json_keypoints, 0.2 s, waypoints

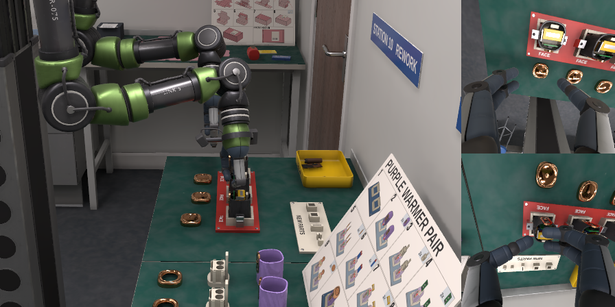R 417 -128 110, -3 14 -99, -21 97 14, 13, tips 0 -15 129, 12 14 130, -12 15 131. L 363 129 126, 1 0 -100, 9 -100 0, 62, tips 0 40 146, 12 -39 147, -12 -38 147. Base. Camera 410 -1377 706, 0 92 -39, 100 1 1
{"right": {"points": [420.5, -144.8, 229.1, 420.9, -143.9, 108.0, 413.9, -112.3, 112.6], "thumb": [0.0, -15.3, 128.9], "index": [11.5, 14.2, 130.0], "middle": [-11.5, 14.7, 130.6]}, "left": {"points": [361.2, 128.7, 246.3, 366.6, 88.4, 126.3, 359.0, 169.8, 126.4], "thumb": [0.0, 40.1, 145.7], "index": [11.5, -39.0, 146.8], "middle": [-11.5, -38.5, 146.6]}, "base": [0.0, 0.0, 0.000]}

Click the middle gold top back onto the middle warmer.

{"right": {"points": [397.6, -152.0, 236.3, 400.8, -155.9, 115.2, 381.0, -129.5, 118.4], "thumb": [0.0, -15.5, 128.9], "index": [11.5, 15.0, 131.0], "middle": [-11.5, 15.0, 130.6]}, "left": {"points": [346.5, 47.8, 229.9, 348.2, 7.3, 109.8, 345.7, 89.0, 110.0], "thumb": [0.0, 40.6, 145.7], "index": [11.5, -38.8, 146.8]}, "base": [-0.1, -0.1, 0.000]}
